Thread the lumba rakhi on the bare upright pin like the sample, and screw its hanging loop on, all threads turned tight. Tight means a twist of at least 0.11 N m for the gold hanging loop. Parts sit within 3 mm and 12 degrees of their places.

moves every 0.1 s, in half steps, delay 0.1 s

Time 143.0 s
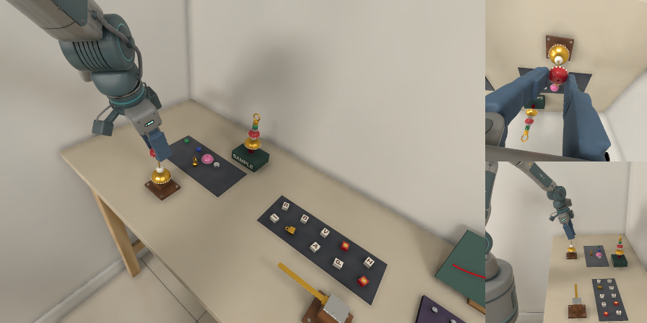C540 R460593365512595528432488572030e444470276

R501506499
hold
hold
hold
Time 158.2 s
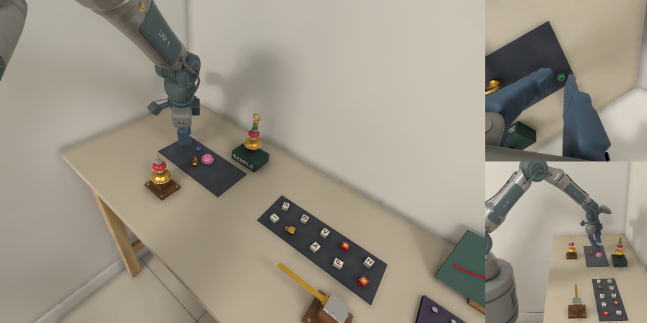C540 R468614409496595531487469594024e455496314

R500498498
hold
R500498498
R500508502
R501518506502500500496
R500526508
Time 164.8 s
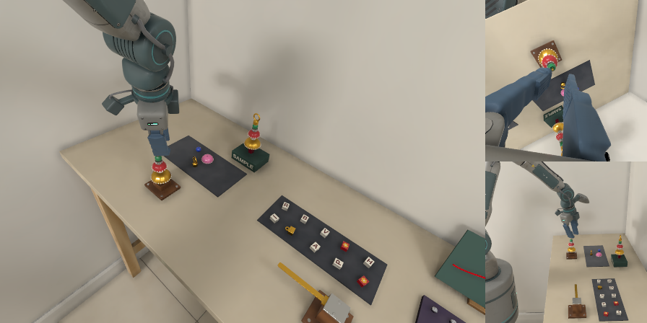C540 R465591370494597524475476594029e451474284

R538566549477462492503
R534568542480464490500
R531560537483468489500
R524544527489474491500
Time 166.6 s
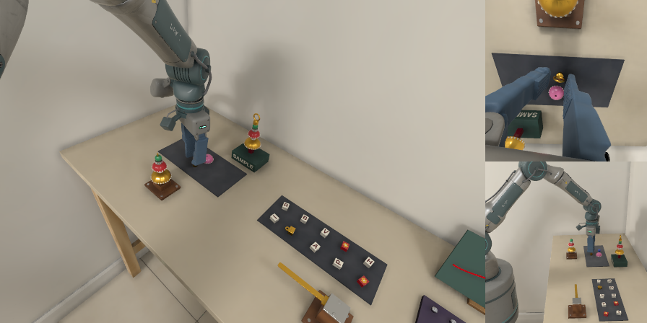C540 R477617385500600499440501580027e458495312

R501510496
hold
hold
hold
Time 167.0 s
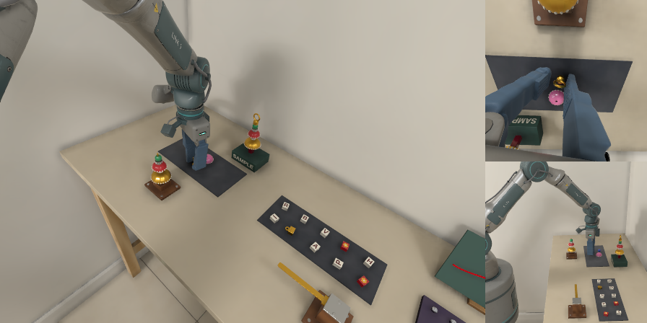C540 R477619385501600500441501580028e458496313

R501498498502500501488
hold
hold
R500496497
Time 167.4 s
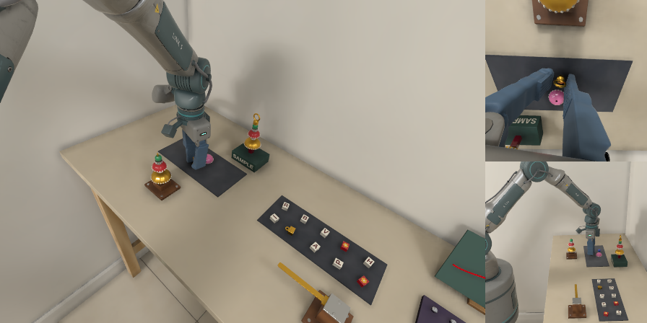C540 R477620385501600500441500580020e458496313

hold
hold
R500498497500500500495
hold
hold
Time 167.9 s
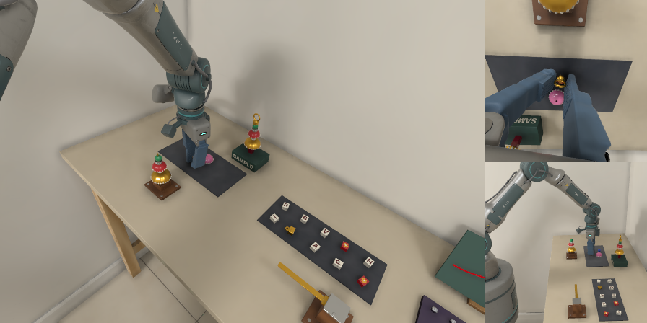C540 R477619385501600500441500580019e458496313

R501482498
R500464497500496500500
R496446492500476500500
R490440483500452500500
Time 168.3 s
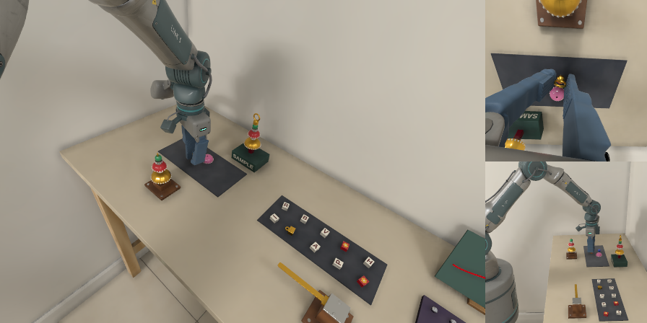C540 R477613384501600500435500576019e458493310

R485440474498426499500
R483444467499408499500
R482448466497400499500
R483450466498398501500
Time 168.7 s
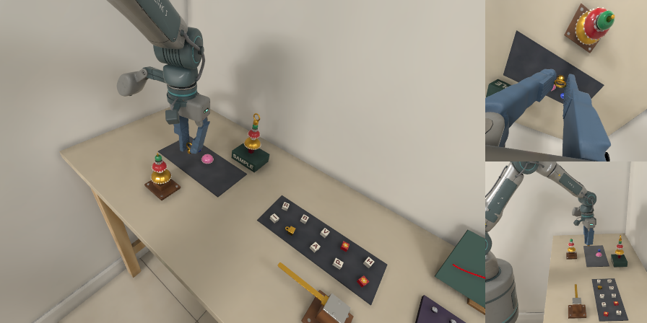C540 R473602378501600500403501523019e454485301

R481454465498398500500
R478456463498396500500
R475462460498396498500
R476468460498398499500
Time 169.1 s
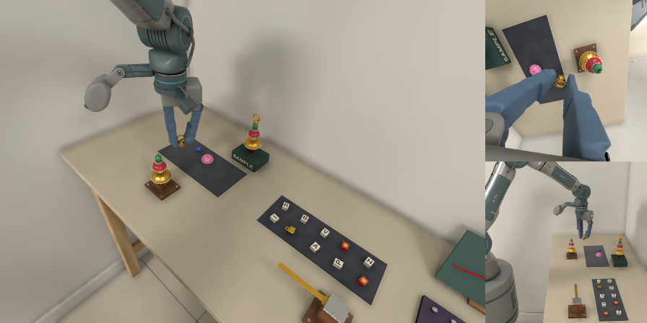C540 R470594372501600500409501458019e452480295

R474474457498398499500
R473480458498402499500
R475486461499412498500
R480492466500426500500
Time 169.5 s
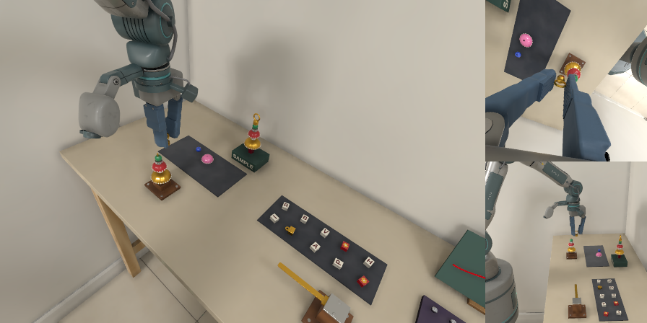C540 R464589364501600500461501408019e449475286

R485496474500446500500
R488496480500464500500
R492496487498480500500
R498496492498488500500
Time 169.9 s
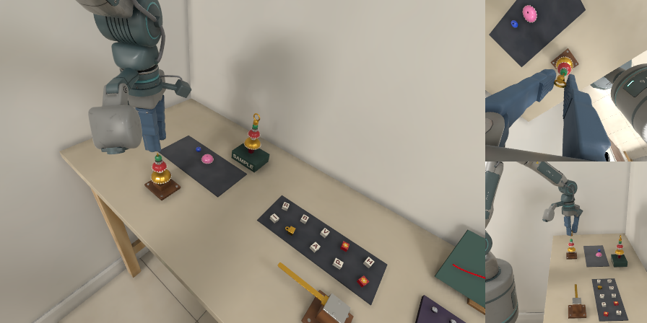C540 R461589359501600500498500400019e447472281

hold
hold
R500498498
R500498498502500500500
hold
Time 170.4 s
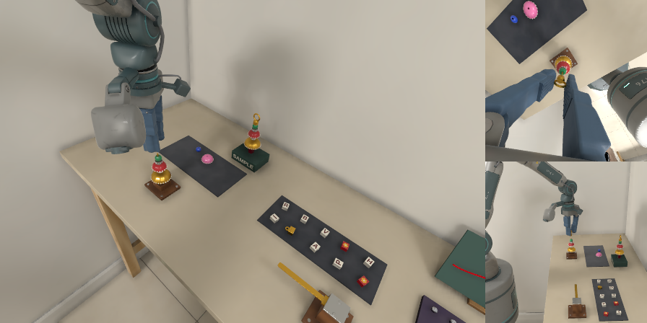C540 R460589358501600499500499400019e447472281

hold
hold
R502498496496500500500
R504500496494500502500
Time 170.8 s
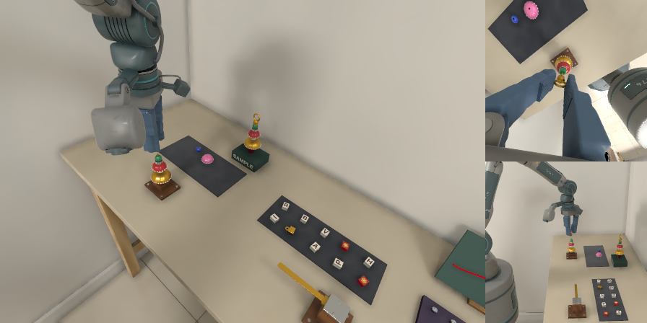C540 R460589358501600500500500400019e447472281

R506504498
R506508496498500500500
R504508496
R502506498
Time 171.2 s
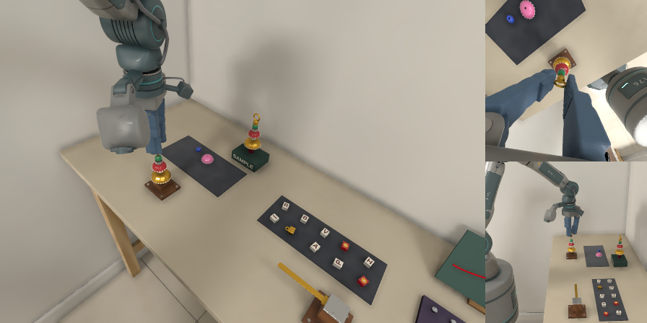C540 R462591358500600497500497400019e448473283

R500506498
R500506498
R500506498
R500504498
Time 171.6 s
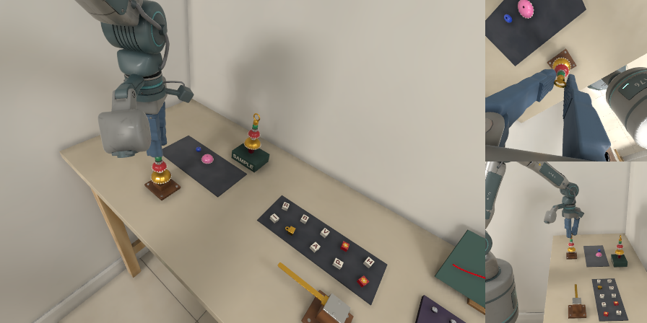C540 R462592358500600497500497400019e448474284

R500504498
R500504498
hold
R500498498
hold
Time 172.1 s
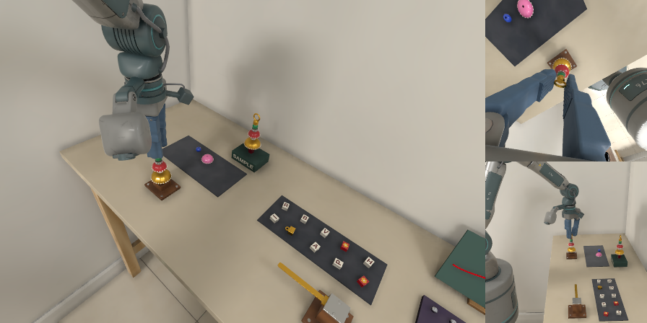C540 R462593358500600497500497400019e448474284

hold
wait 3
R498498496500546500500
R494498498500594500500
R492498499500614502500
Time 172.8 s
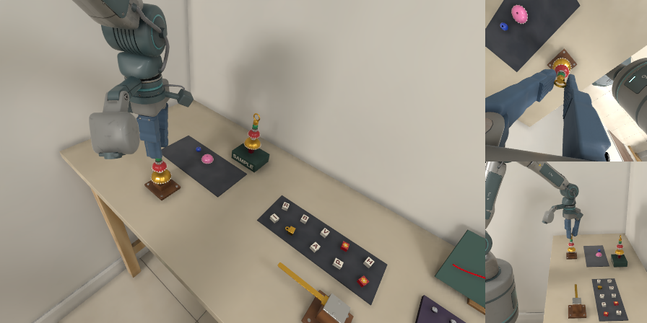C540 R461593358500600497478497403019e448474284

R492498503499614503500
R495498503499614503500
R496498504499614501500
R497498505499614502500
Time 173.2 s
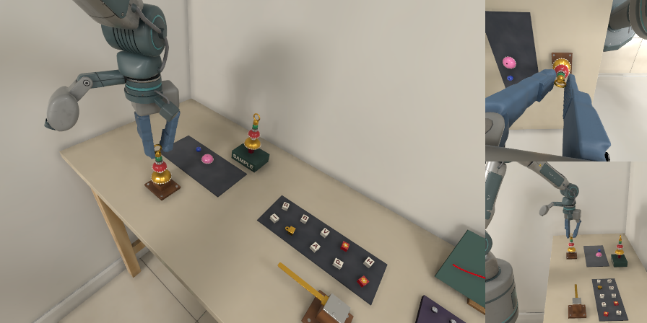C540 R460593359498600498412497452019e448474285

R497498507499612502500
R499498506502612502500
R500498506502614502500
R503498505500614502500
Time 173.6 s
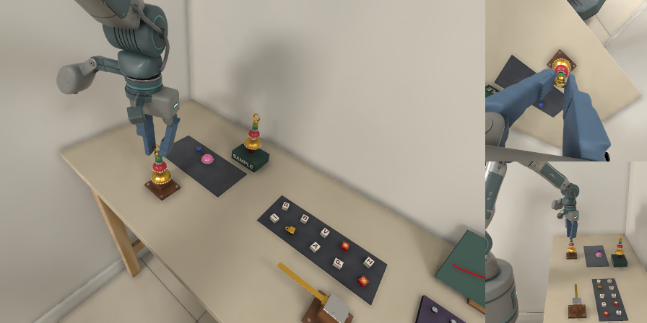C540 R459593361497600500405497533019e448474285

R505498506500614500500
R506498505500614500500
R507498501500614500500
R509498500502614501500
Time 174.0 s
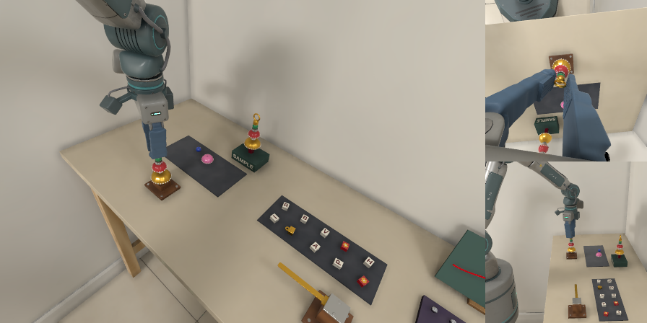C540 R461593363498600502472498596019e448474285

R509498498500614500500
R508498497500614500500
R509498495500614500500
R508498493500612500500
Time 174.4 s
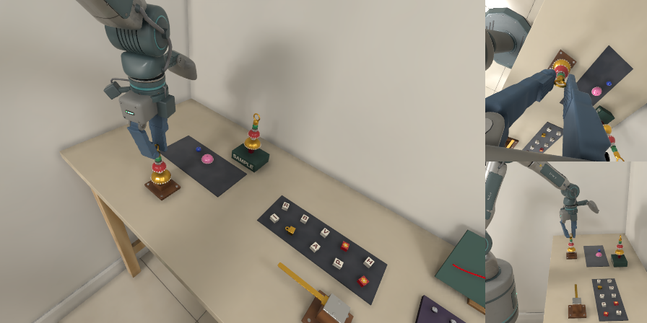C540 R463593363500600503553497585019e448474285

R507498493498612501500
R506498492497614500500
R504498491497606501500
R501498492498568499500
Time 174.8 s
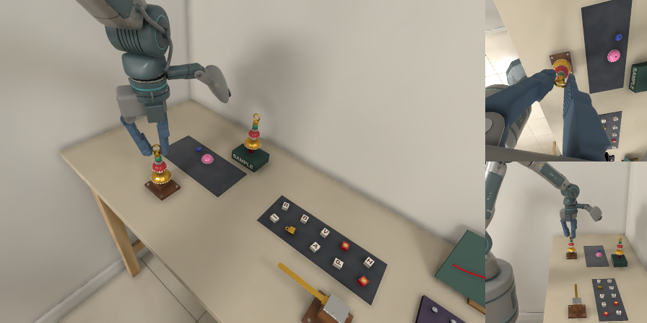C540 R464593361502600501598497520019e448474285

hold
hold
hold
R500498498500500500510
R502498498500500500508
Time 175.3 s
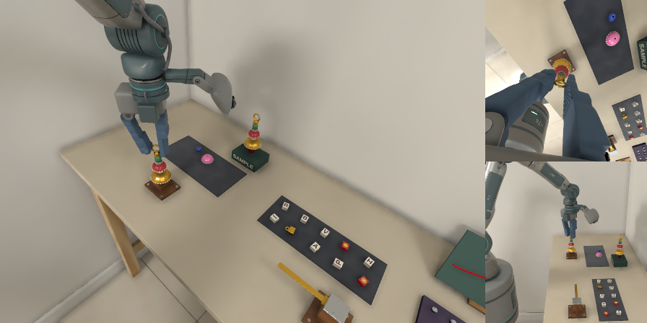C540 R464593361503600500600497509019e448474285

hold
hold
R500498500502478500500
R500498504502436500500
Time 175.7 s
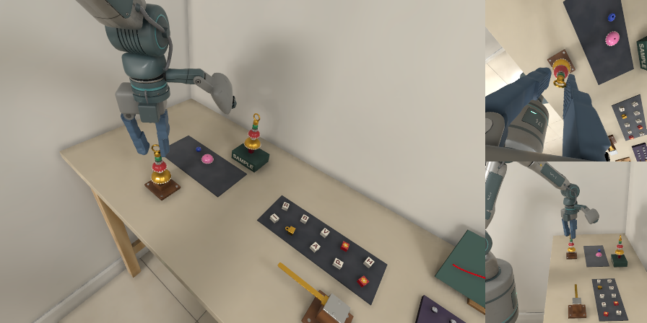C540 R464593361503600500599497511027e448474285

R499498506500404500500
R498498508500394500500
R493498505500392500500
R490496502502392501500
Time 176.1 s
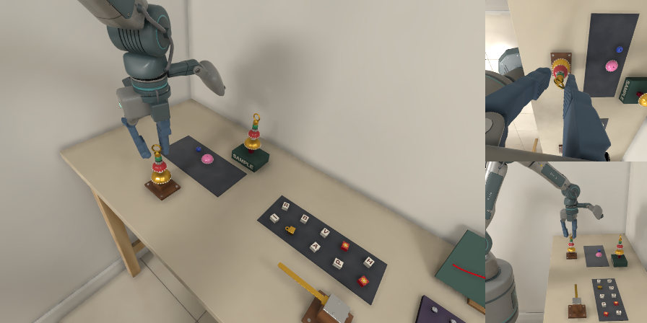C540 R464594363502600501570498571027e448474286

R490496500501394502500
R491498500500394500500
R491498496500394500500
R490498495500394500500
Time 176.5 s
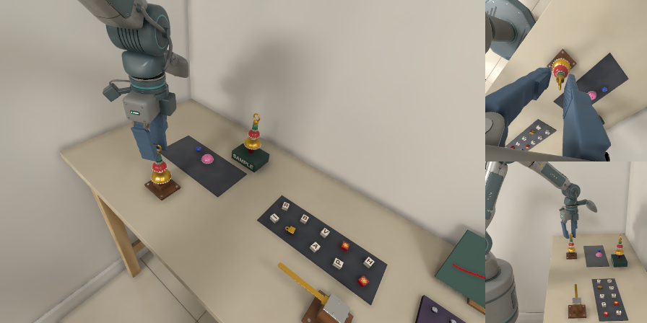C540 R461594363500600501499499600027e448475286

R491496493500394500500
R492498491500394500500
R494498490500394500500
R496498489501394498500
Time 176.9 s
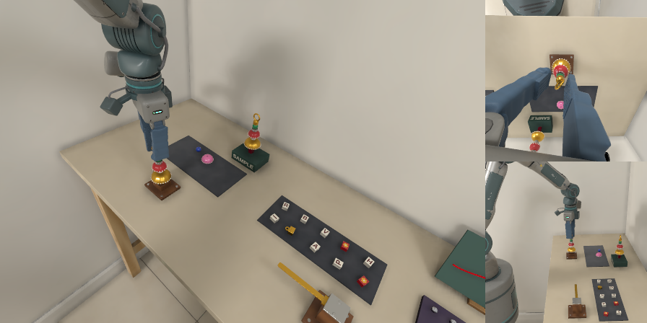C540 R460593362499600500429499570027e447474286

R497496487502392499500
R500496487499392498500
R502498491499414498500
R504498494500448500500
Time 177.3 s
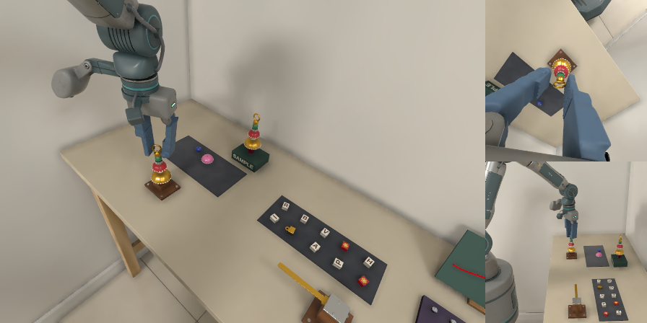C540 R459593360500600500400500499027e447474284

R504498496500476500487
hold
R500498498
hold
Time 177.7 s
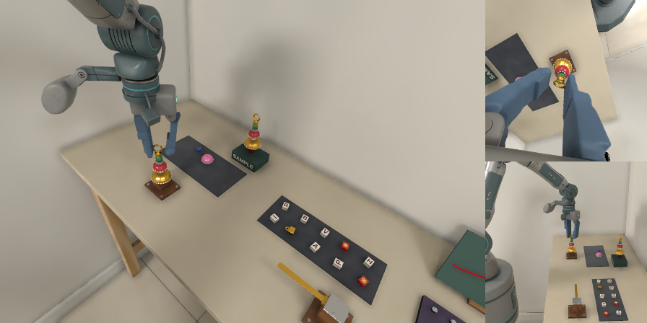C540 R460593360500600500402500482026e447474284

hold
hold
R500496498500524500493
R500496502500566500504
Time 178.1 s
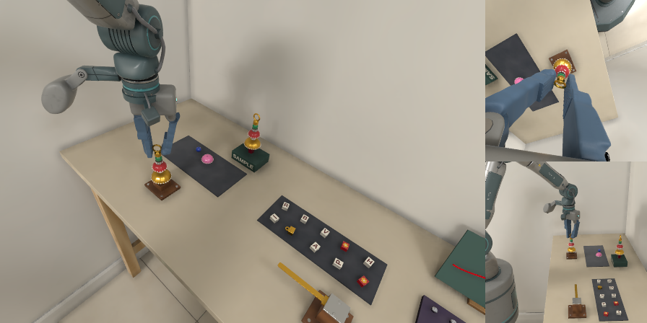C540 R459593360500600500401500489019e447474284

R501498506500596500500
R502498506500604500500
R503498505500606500500
R506498504500606500500
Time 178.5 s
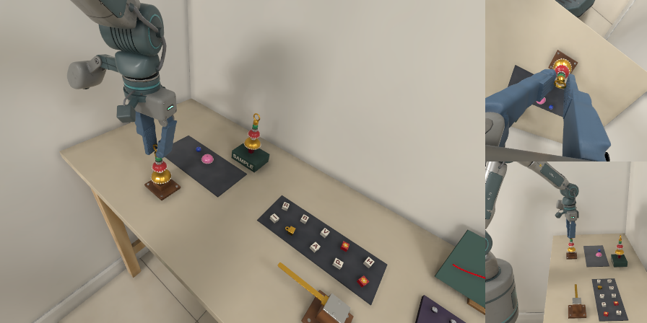C540 R460593362500600499419500559019e447474286

R507498502500606500500
R509498502500606500500
R509498501500606500500
R509496499500606500500
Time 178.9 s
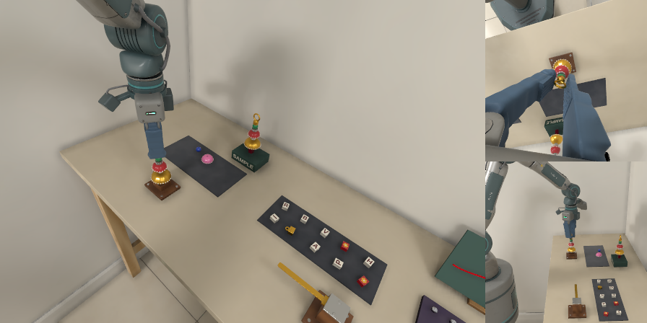C540 R461594363499600499475500597019e448475286

R509496497500606500500
R508496496500606500500
R509498494500606500500
R508498494498606501500
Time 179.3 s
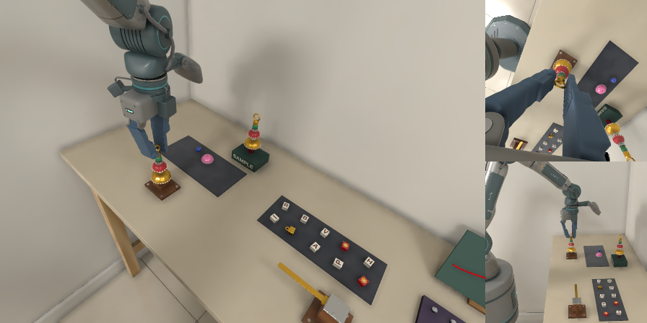C540 R463594362499600500559500581019e449475286

R507498492498606501500
R505496491499606499500
R502496492498586499500
R502496494500552500500
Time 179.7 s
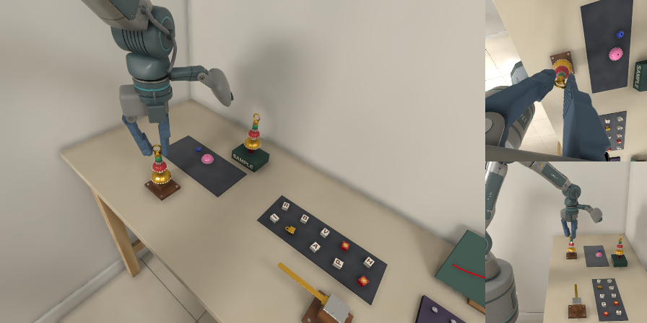C540 R464593361500600500596500526019e449474285

R501498496500524500510
R501498496500508500508
hold
hold
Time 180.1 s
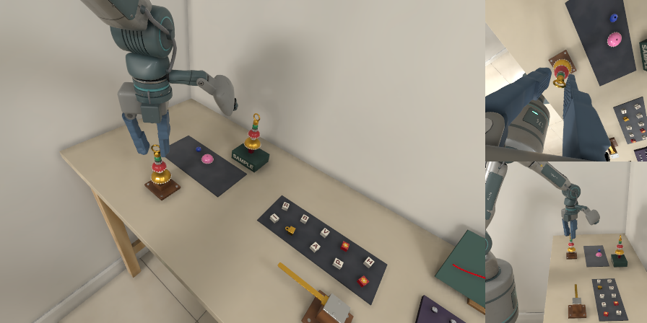C540 R464593361500600500600500510027e449474285

R500498500500474500500
R500498504500426500500
R499498508500392500500
R495498507503382499500
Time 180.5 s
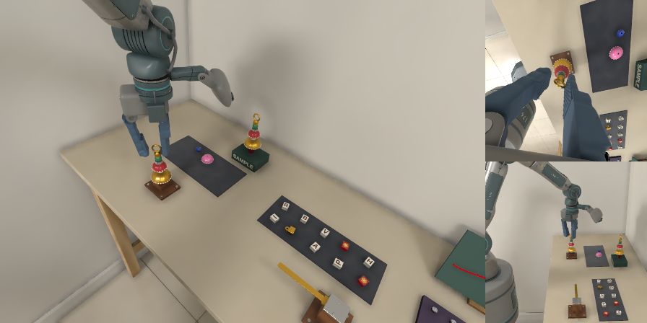C540 R464594362500600499585501553027e449475286

R491496506503380499500
R489496503503380500500
R488496500502382499500
R489498498502382499500
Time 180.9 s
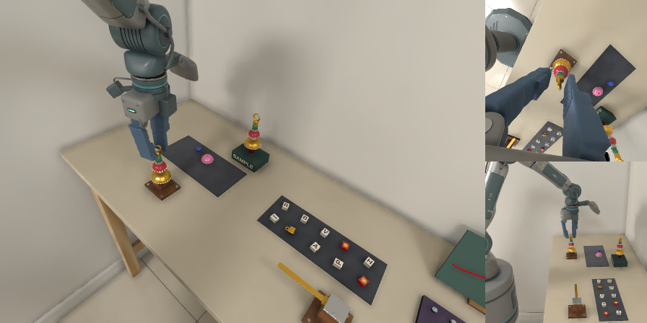C540 R462594363500600500513500599027e448475287

R489498495500380500500
R491498493500380500500
R492496491502382501500
R493496489502382501500
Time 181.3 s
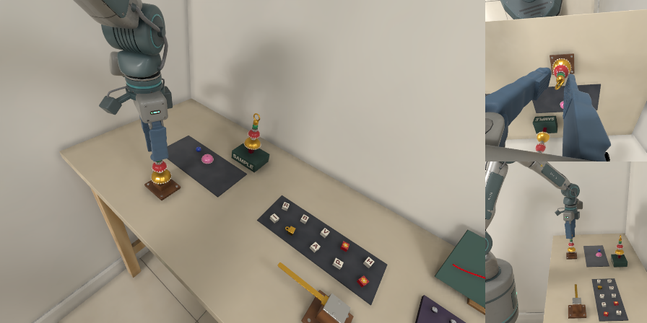C540 R460594363500600500432500573027e447474286

R495498487500382500500
R497498485500380500500
R499498487500402500500
R505498491500442500500
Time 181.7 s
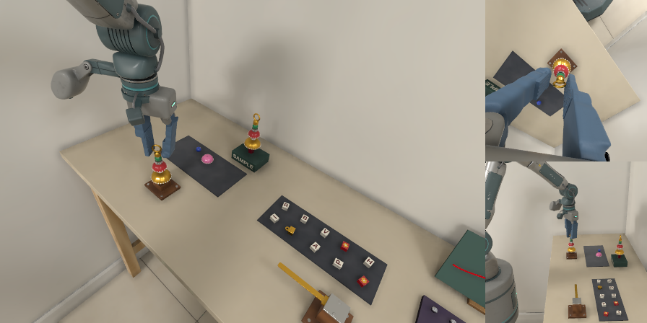C540 R459593360500600500400500500027e447474284

R504498496498476500487
hold
R500496498500500500500
hold
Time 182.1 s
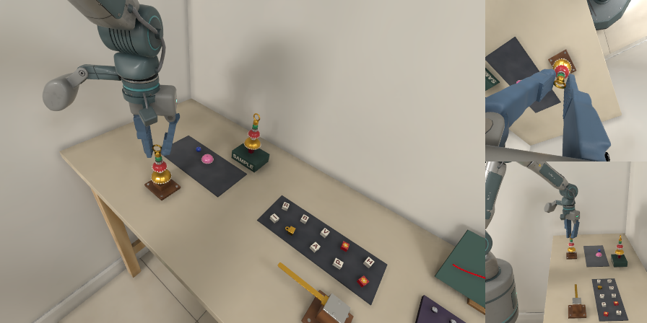C540 R459594360499600499401499489019e447474285

hold
R502498498500500500493
R502498498500500500504
hold
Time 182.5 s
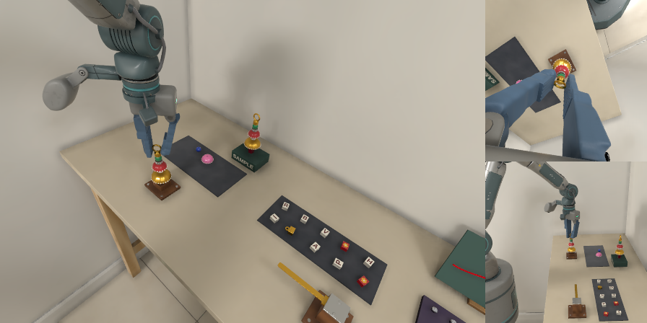C540 R459594360499600499401499489019e447474285

hold
hold
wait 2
R500498500500544498500
R500498504500588498500
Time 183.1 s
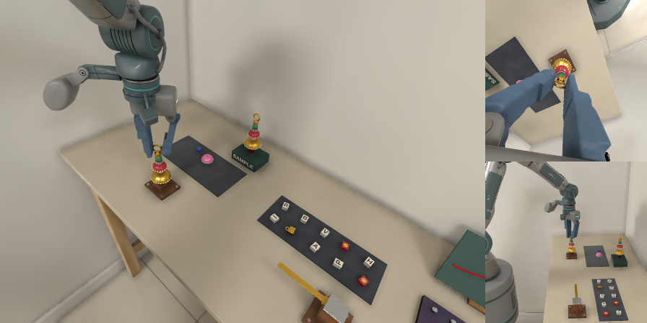C540 R459594360499600499401499489019e447474285

R502498506500604500500
R503498505500604502500
R504498505500606500500
R505498504500606500500
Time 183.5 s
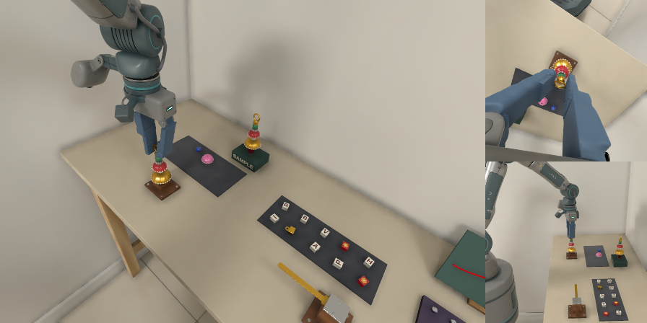C540 R460594362499600499423500563019e447475286

R507498501500606500500
R509498501500606500500
R509498499500606500500
R509498498500606500500
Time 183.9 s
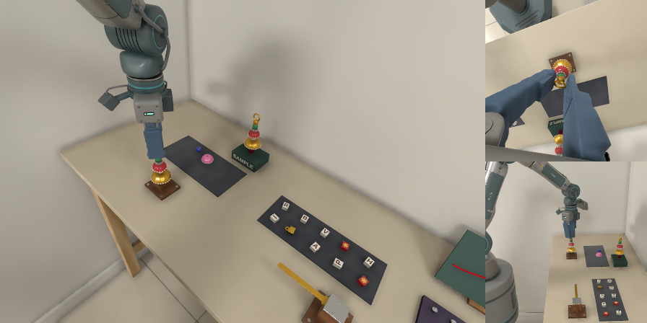C540 R461594363499600500480500598019e448475287

R508498496500606500500
R507498495498606500500
R506498493498604501500
R506498491498604501500
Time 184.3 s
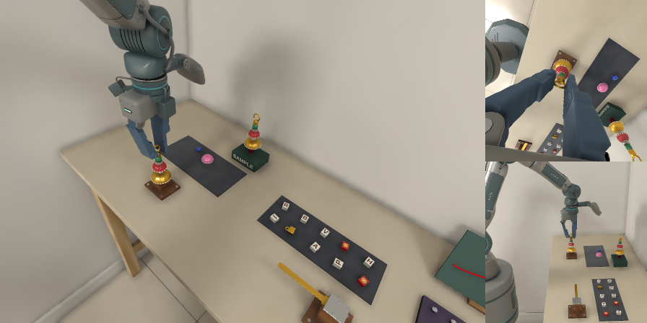C540 R463594363499600500563500578019e449475286

R506496492499606501500
R504496491497600501500
R501498492498570499500
R501498494500536500510
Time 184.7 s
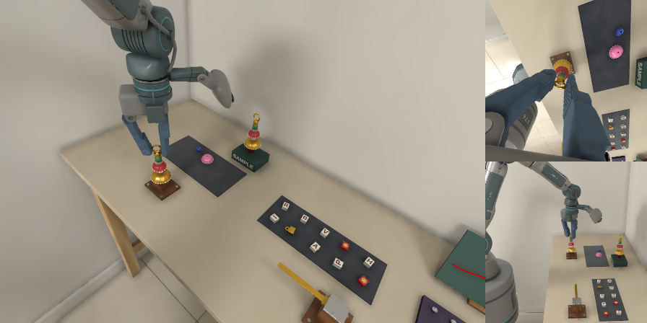C540 R464594361500600500599500515019e449474285

R500498496500514500508
hold
hold
R500498498500492500500
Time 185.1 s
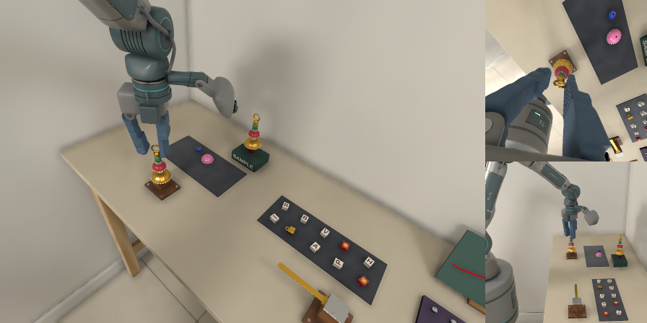C540 R464594361500600500600500505027e449474285

R500498502500450500500
R500498506500406500500
R497498507500384500500
R493496506503380499500
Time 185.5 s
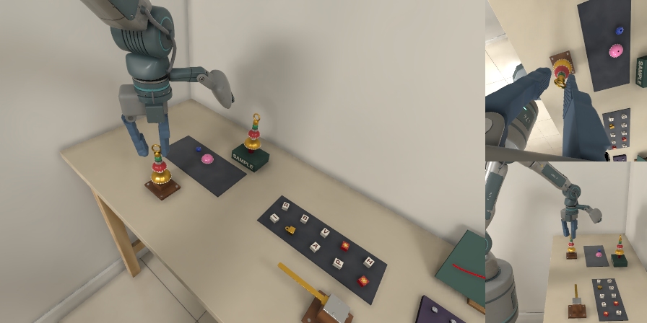C540 R464594362500600499587500549027e449475287

R492496504503380500500
R491496502503380500500
R489498501500380500500
R489498497502382499500
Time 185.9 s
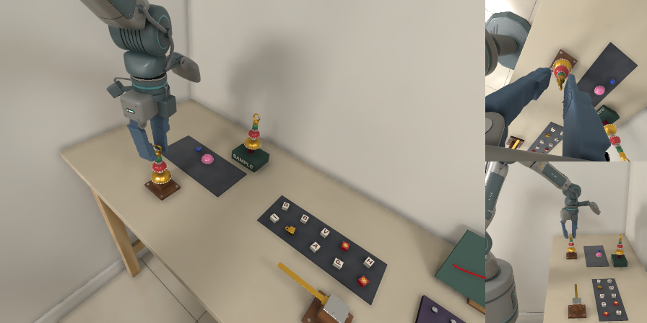C540 R462594363500600500517500598027e448475287

R488498495502382500500
R491496491502380500500
R493496491500380500500
R493498488500382500500
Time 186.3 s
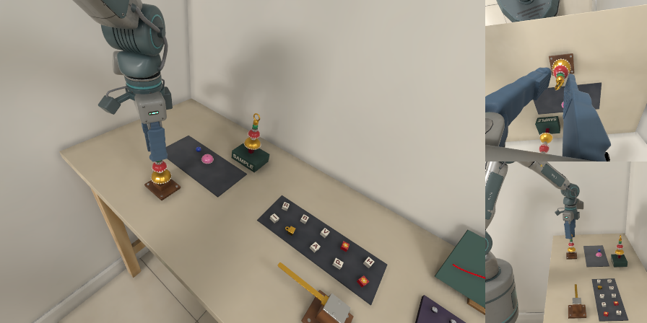C540 R460594363500600500444500583027e447475286

R496498487500382500500
R499498487500388500500
R501498491500422500500
R503498494500460500487
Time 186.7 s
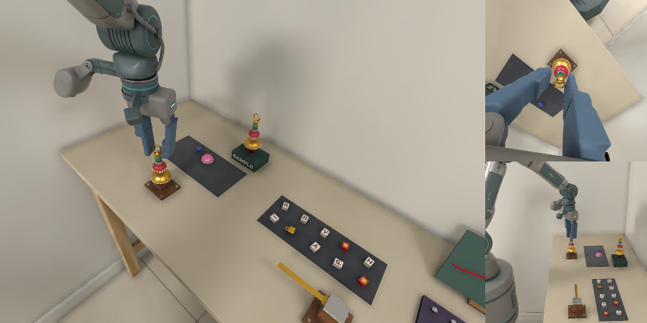C540 R459594360500600500400500504027e447474285

R504496496500486500500
hold
hold
R500498498500500500500
